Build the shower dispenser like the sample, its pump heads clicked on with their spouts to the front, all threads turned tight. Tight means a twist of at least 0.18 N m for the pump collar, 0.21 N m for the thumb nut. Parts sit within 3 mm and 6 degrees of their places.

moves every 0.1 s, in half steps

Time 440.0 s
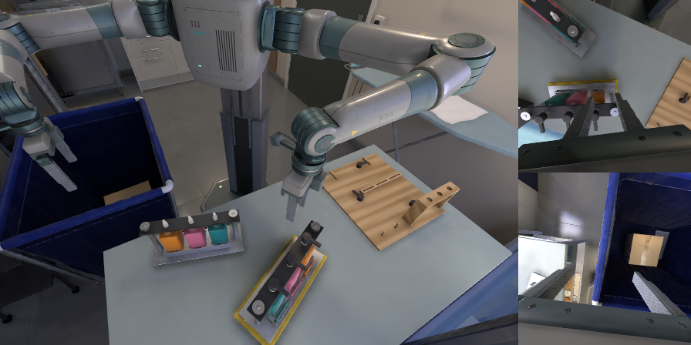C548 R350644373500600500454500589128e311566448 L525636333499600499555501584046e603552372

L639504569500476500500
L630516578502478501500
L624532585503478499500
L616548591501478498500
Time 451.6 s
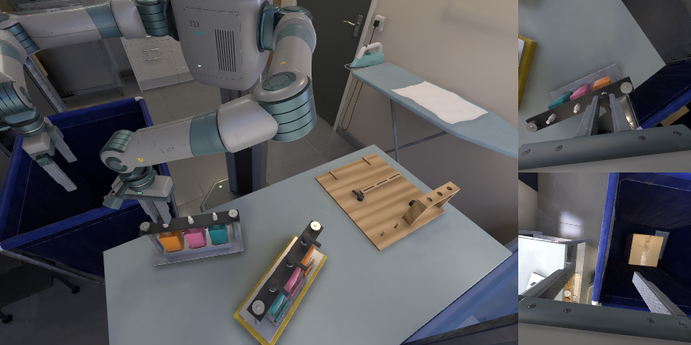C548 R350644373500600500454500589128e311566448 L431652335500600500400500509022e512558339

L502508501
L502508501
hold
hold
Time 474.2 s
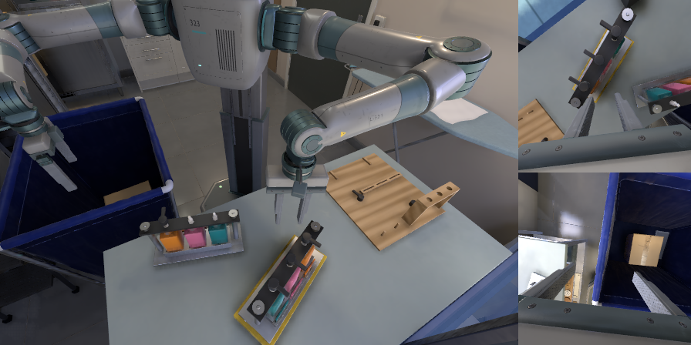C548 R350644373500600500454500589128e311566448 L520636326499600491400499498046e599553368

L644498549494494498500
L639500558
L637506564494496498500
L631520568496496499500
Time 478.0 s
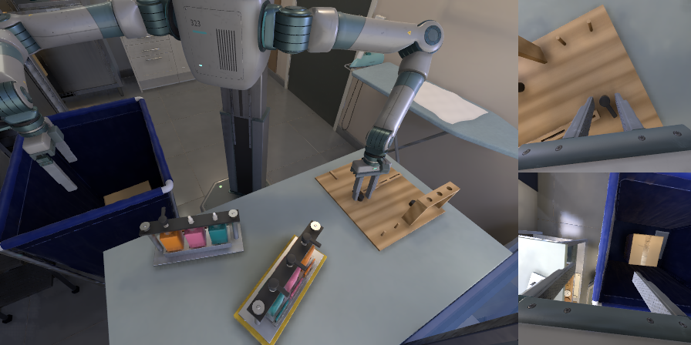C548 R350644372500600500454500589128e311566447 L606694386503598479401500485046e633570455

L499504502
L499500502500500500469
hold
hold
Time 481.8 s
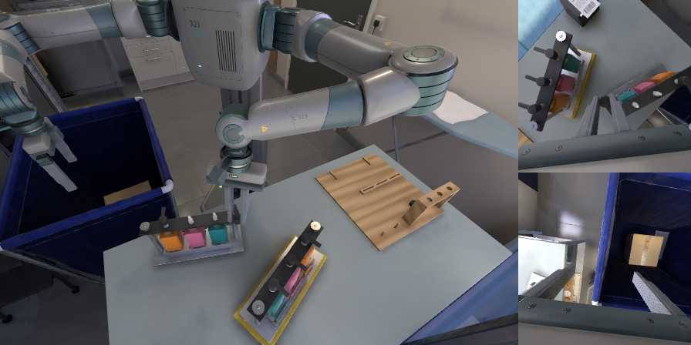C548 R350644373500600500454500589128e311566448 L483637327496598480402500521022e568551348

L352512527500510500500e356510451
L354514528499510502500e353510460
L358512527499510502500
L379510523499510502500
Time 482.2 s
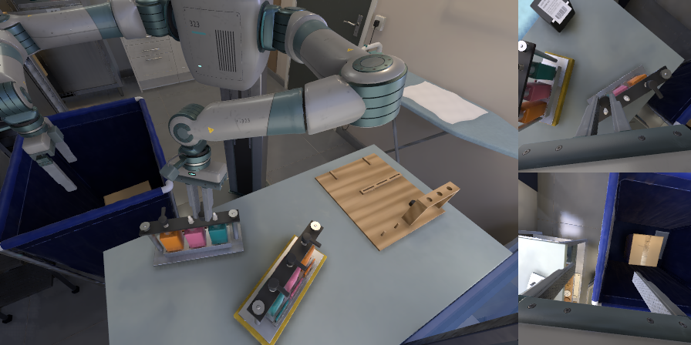C548 R350644373500600500454500589128e311566448 L460640331495598480403501526022e545552341

L405506519
L441504514
L472502508499502502500
hold
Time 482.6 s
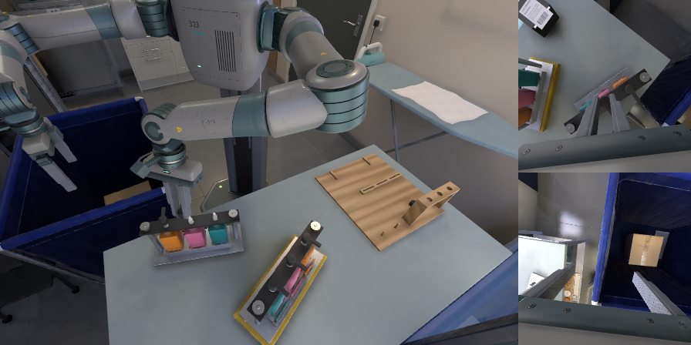C548 R350644373500600500454500589128e311566448 L448641333495598480404501529022e533553339

hold
hold
L501498503
hold
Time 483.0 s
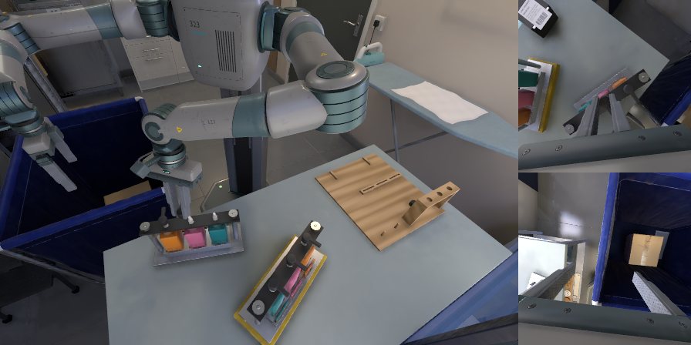C548 R350644373500600500454500589128e311566448 L447641333494598480404500529022e533553339

hold
L504498501
L506498502
hold
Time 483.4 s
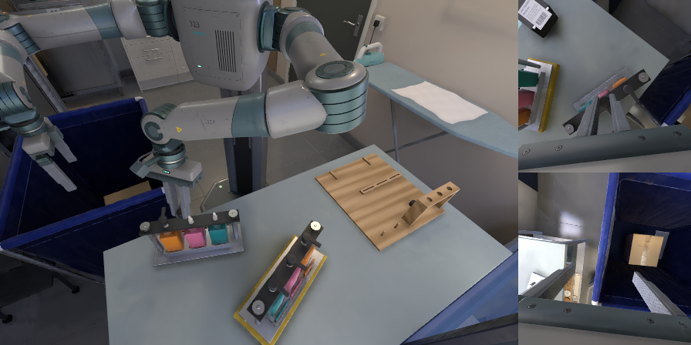C548 R350644373500600500454500589128e311566448 L447641333494598480404500529022e533553339

hold
hold
L506516513
L510532522
L512546529
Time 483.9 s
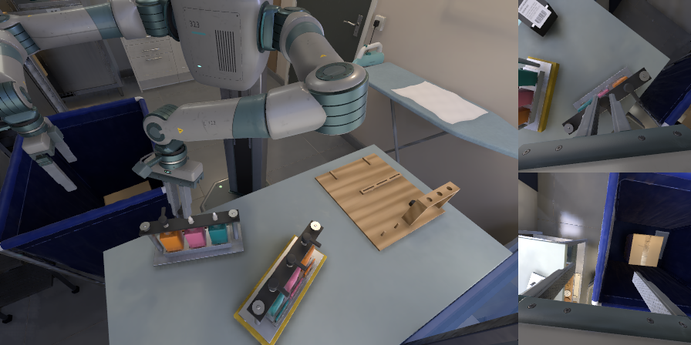C548 R350644373500600500454500589128e311566448 L447643334494598480404500529022e533555339

L512548527
L508536520
L507520511
hold
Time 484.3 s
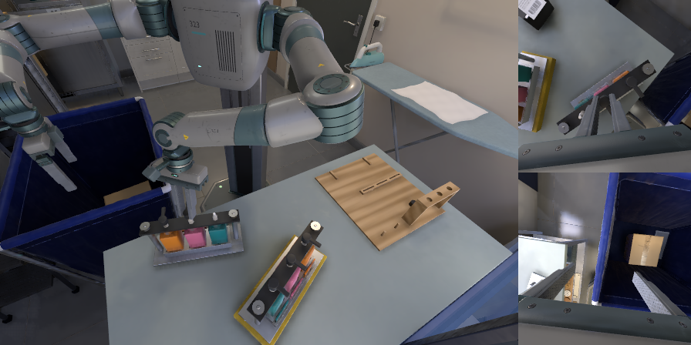C548 R350644373500600500454500589128e311566448 L449649338494598480404500529022e533559339

hold
hold
hold
L501504503
L501508503
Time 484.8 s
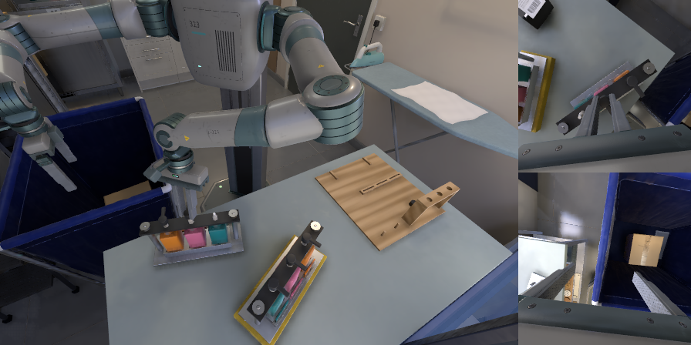C548 R350644373500600500454500589128e311566448 L449650338494598480404500529022e534559339

L501512503e492504499
L502512501
L502508501
hold
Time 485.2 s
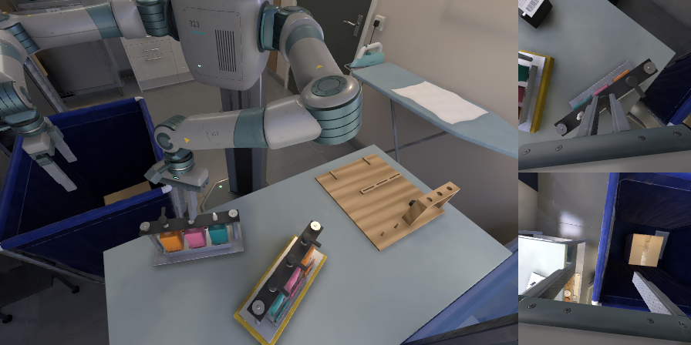C548 R350644373500600500454500589128e311566448 L449651338494598480404500529022e533560339

hold
L504514501
L504520501
L504528501
L504534501
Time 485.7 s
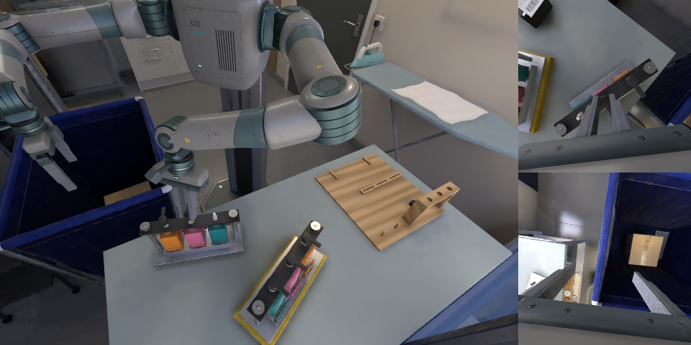C548 R350644373500600500454500589128e311566447 L449652338494598480404500529022e533560339

hold
L504532501
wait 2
L504516501
L504508501
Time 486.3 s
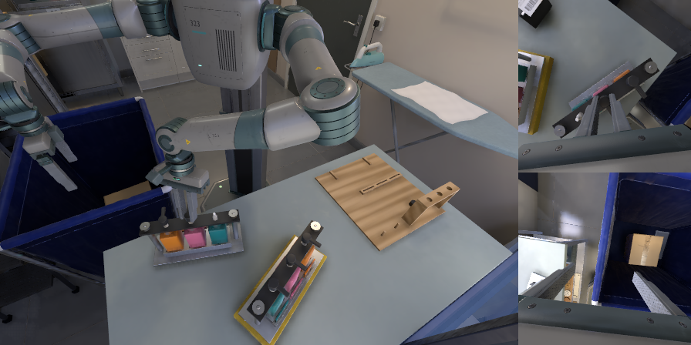C548 R350644373500600500454500589128e311566447 L449653338494598479404500529022e533561339

L504500501
L504492501
hold
hold
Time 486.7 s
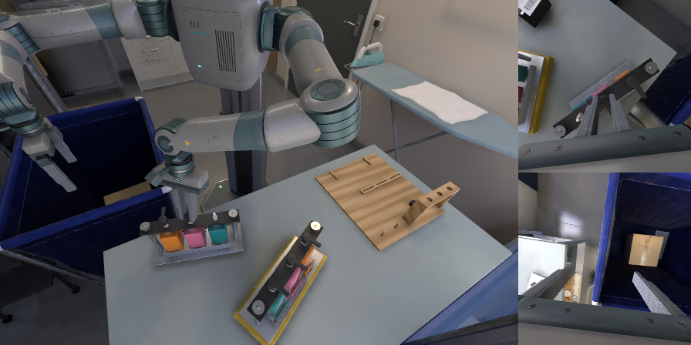C548 R350644372500600500454500589128e311566447 L449653337494598480404500529022e533561339

hold
hold
L503494503
hold
L503494503500500500514
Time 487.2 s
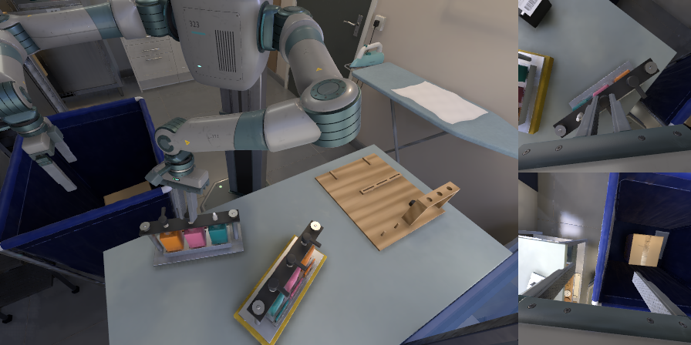C548 R350644373500600500454500589128e311566448 L449653338494598480404500529022e533561339

L503496503
L503500503
hold
hold
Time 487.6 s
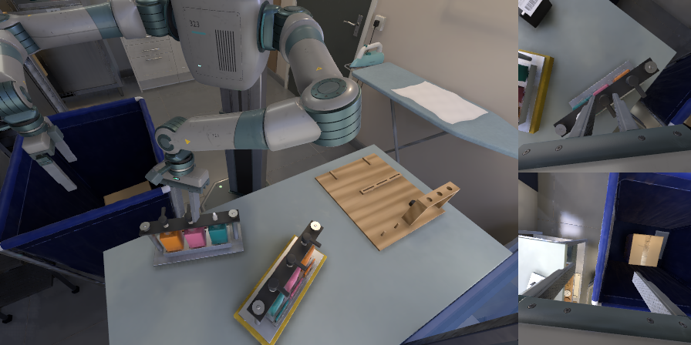C548 R350644373500600500454500589128e311566448 L449652338494598480404500529036e533561339

hold
hold
hold
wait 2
L502472501
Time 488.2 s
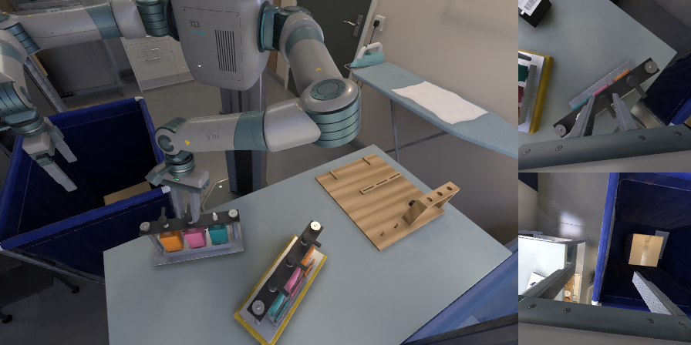C548 R350644373500600500454500589128e311566448 L449653338494598480404500529036e533561339

L508446501
L530418497500498500500e532444504
L561412495500496500510
L598428490500492500500
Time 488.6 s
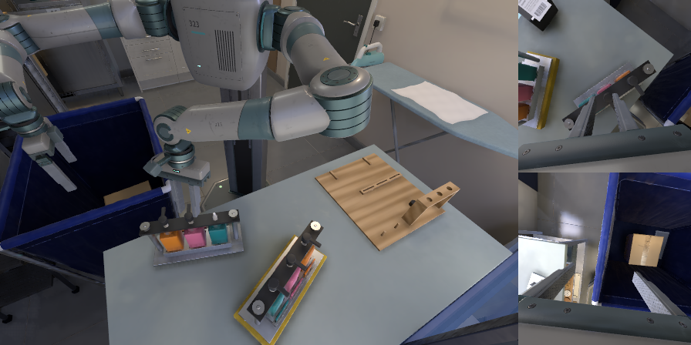C548 R350644373500600500454500589128e311566448 L451645337494598480404500529036e537554339

L626456487500490500500
L644478484500490500500e641486534
L652488485500490500500e646490544
L653490483500490500500
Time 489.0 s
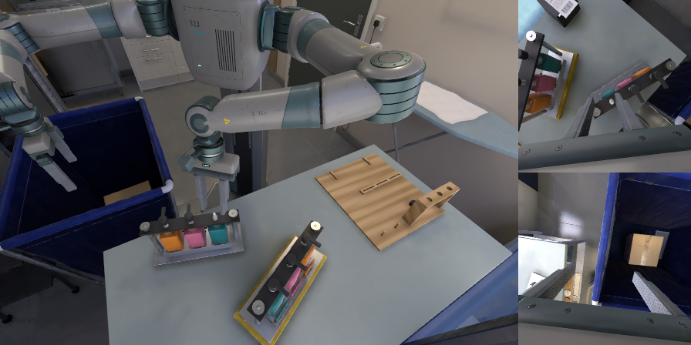C548 R350644373500600500454500589128e311566448 L470638335495598480403500524046e559550344

L652492485500490500500
L654494487501488498500
L653494489501488498500
L653494496501488498500e632506585
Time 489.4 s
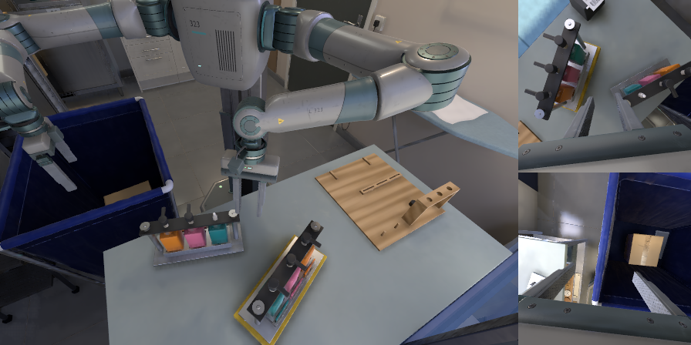C548 R350644373500600500454500589128e311566448 L494636332496598479402500519046e582551355

L654496500500490500500e623508593
L654496506500490500500
L652498510500488500500
L653500514501488498500
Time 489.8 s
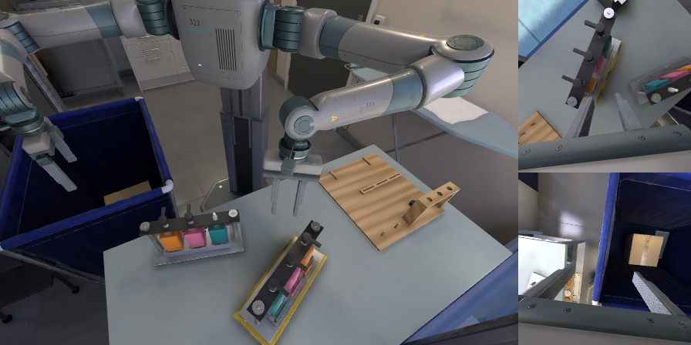C548 R350644373500600500454500589128e311565447 L521636332497598479401499512046e603553371

L653500514499488497500
L652498516499488497500
L651500520499488497500
L649506528500488500500
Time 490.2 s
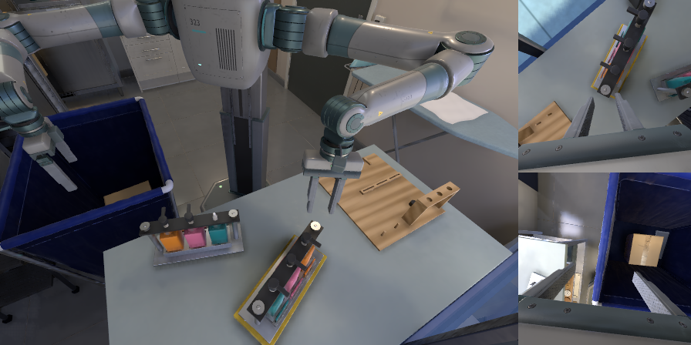C548 R350644373500600500454500589128e311565447 L545636334499598479400500506046e618557391

L646514535500490500500e564534633
L644522541500490500500e554536636
L643528547501490498500e545538633
L640530548501488498500e537536630
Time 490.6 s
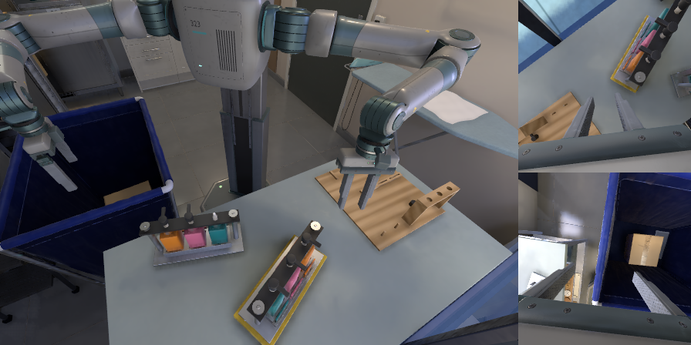C548 R350644373500600500454500589128e311566447 L565639338499598479400499501046e628563413

L639532550501488498500
L639534552500488500500
L638536554501488498500
L637534556501488498500e509524613
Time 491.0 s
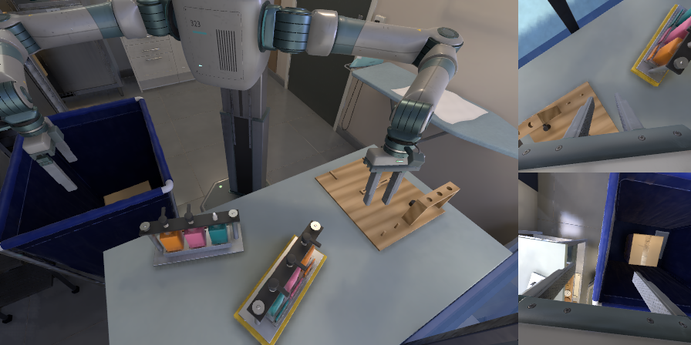C548 R350644373500600500454500589128e311566447 L590645347501598479400499494046e632567434

L637534558499490497500
L635534563498490499500
L633534569498490499500
L629532574500488500500e492512594
